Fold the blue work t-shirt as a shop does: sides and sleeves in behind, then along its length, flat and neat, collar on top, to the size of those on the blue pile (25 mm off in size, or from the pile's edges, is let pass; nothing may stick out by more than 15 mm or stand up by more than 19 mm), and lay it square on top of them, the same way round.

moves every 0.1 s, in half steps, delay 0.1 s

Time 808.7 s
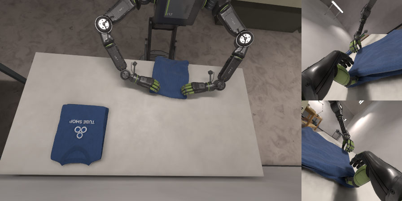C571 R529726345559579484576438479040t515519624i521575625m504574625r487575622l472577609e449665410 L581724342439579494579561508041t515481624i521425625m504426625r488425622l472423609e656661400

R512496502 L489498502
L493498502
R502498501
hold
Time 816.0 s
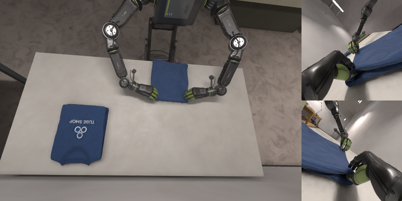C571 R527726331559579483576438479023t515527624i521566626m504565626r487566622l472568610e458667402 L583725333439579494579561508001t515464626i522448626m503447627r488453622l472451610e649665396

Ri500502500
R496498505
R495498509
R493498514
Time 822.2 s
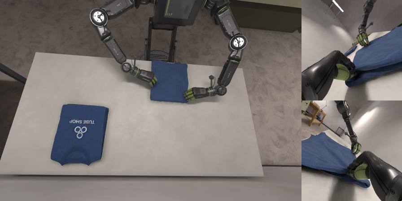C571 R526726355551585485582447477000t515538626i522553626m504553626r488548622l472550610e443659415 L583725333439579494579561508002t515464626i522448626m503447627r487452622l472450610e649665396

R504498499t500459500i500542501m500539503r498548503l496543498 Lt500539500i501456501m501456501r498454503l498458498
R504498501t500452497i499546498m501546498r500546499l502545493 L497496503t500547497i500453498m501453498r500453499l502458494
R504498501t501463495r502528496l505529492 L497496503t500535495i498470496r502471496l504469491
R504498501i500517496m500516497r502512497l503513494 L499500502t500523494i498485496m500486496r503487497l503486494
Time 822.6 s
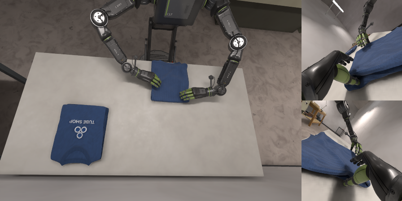C571 R527725355551585485582447477093t515491624i520597627m504603626r487600624l471599605e443659414 L582724333439579494578562508087t515501625i521402627m504397626r486399624l471401605e648665396

R504498499m500506499r501508497l502506496 L501506503500500500500t500519495r502492497l502494497
Rt500498499 L501506503t500519494l501497499
Lt500518494m500499500r500497499
Ri500502499 Lt500516494l500499499
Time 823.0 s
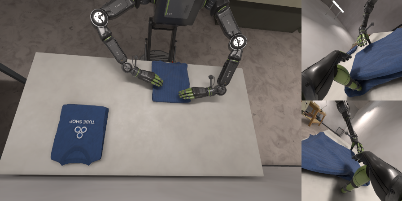C571 R528725355551585485582447477096t516488623i521604625m504606626r487607621l473601604e444659414 L581723332439579494578562508096t515510624i521394624m504394625r488393621l472397603e648664396

Rt499499500 Lt500514494
hold
R496498501 L513512505
R487498502500502500500 L523512506499498502500
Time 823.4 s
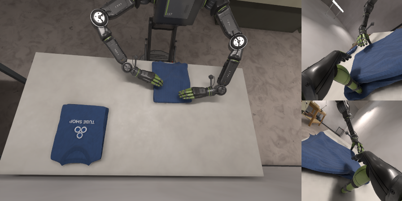C571 R527725355551585485582447477096t515488623i521602626m504606626r487607621l473601604e443659414 L581723332439579494579561508096t515514622i521394624m504393625r488393622l473399604e648664396

R480496502500504500500 L534512506499496502500
R480494502500504500500 L538510507500496500500t501510496
R484492498500506500500 L535508508503494499500t501509496
R489488496501508503500 L528504510503490499500
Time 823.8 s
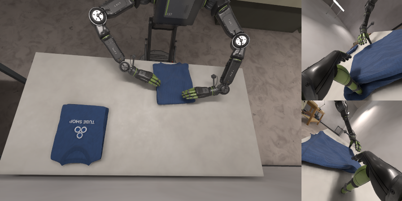C571 R522725355550585484581447474096t515487623i521602626m504606626r487607621l473601604e441658417 L588722333440580492579561511096t514515622i521394624m504393625r488393622l473399604e653663398

R496480494501516504500 L521492512502482494500t501507497e541474521
R498472495502522505500 L518478510503474491500e549456528
R498462495502524505500 L513464511503472491500t501501500e545446529
R499458496502526505500e495484507 L507456511501472490500t500495502e541448529
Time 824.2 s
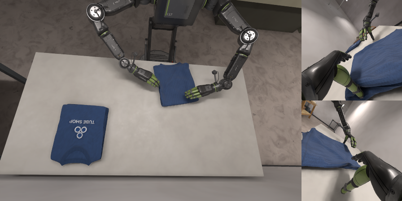C571 R521719353545587478578450462096t515487623i521602626m504606626r487607621l473601604e438653420 L592719334447583484579555526096t515521619i521394624m504393625r488393622l473399604e663654404

R499464496502526505500 L504462512503472491500t500492503
R499470496502526505500 L502468511505470491500t499493503
R502474494502528505500 L500472511505468493500
R505478493503528503500 L498474512504466495500t500498501
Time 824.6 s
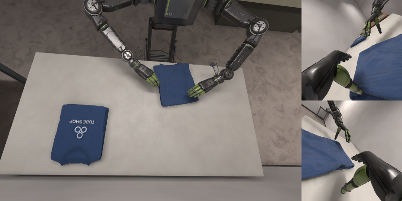C571 R521713351536589472570454445096t515487623i521602626m504606626r487607621l473601604e437648422 L593712336458587476575549546096t515513623i521394624m504393625r488393622l473399604e670646410

R506478494503528503500 L498476512503466497500
R508478494503528503500e504496495 L497478514503466497500
R509480493503526503500e502500494 L495480513504468495500
R508484494503526503500e509496486 L493482513504468495500
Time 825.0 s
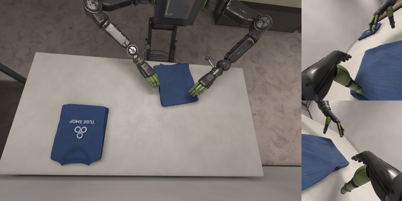C571 R522709349528590468558457430096t515487623i521602626m504606626r487607621l473601604e437647421 L592708338468589469562545564096t515512623i521394624m504393625r488393622l473399604e675647416

R512482491501526503500 L492482512503468497500
R513484492502524501500 L491486514505470498500
R513486494502522501500 L489484513503472497500
R513488494501522503500 L489488513503474497500
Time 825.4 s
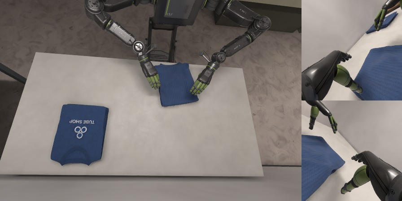C571 R524706347521591465544459420096t515487623i521602626m504606626r487607621l473601604e440646417 L590704341477591465546542578096t515512623i521394624m504393625r488393622l473399604e675650416

R513488494501522503500 L489488513503474497500
R515490495501520503500 L487490512503476497500
R513492494501518503500 L488492511503478497500
R512492496502516501500 L488492511501480496500
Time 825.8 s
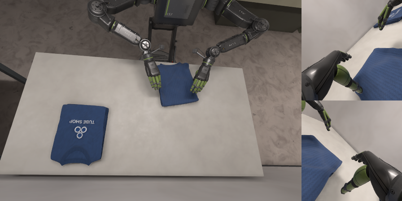C571 R527704345513592464532461413096t515487623i521602626m504606626r487607621l473601604e445645412 L588703343486592464531539587096t515512623i521394624m504393625r488393622l473399604e672651412

R512492496502516501500 L488494511501480498500
R511494498501514503500e523488476 L490494509503484499500
L493496508503492499500
R502498501500502500500
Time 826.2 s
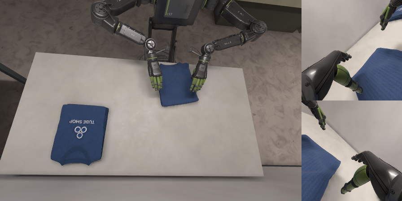C571 R529703344509593464524462410096t515487623i521602626m504606626r487607621l473601604e449644407 L586702345491593464522537590096t515512623i521394624m504393625r488393622l473399604e668651409

R499498502
hold
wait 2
Lt505510496i501498499m500494499r499495498l498498499
Lt505512495i502498499m501494499r498495498l497499500
